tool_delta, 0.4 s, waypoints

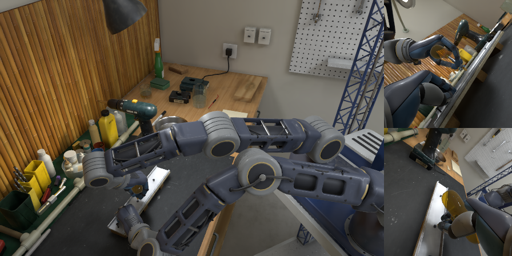R -184 718 647, -4 100 5, 75 0 66, 0, tips 14 32 103, 16 47 105, 3 37 103, -10 39 101. L -208 752 583, -41 74 53, 44 68 -59, 0, tips 12 -41 102, 18 -44 106, 4 -43 106, -11 -38 103. Camera 787, -1 59 81, 100 1 0

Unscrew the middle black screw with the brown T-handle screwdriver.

R500498510501501505500t502514495i500488495m500499499r500500500 L501506507499501499500t501500500i499508497m500503499r500501500
